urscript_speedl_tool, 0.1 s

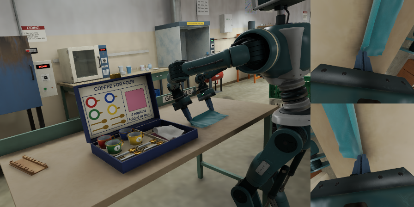R 322 415 1398, 24 90 -36, -63 43 65, 2. L 158 416 1246, 35 90 -26, 63 -44 -64, 2. Base. Camera 449, -2 24 97, 100 10 0

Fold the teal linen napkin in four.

speedl(in_tool([0.002, 0.006, -0.001, 0.05, 0.00, 0.00]), a=5) # right
rq_move(245) # right
speedl(in_tool([0.000, 0.000, 0.000, 0.00, 0.00, 0.00]), a=5) # left
rq_move(255) # left
set_base([0.000, 0.000, 0.00])
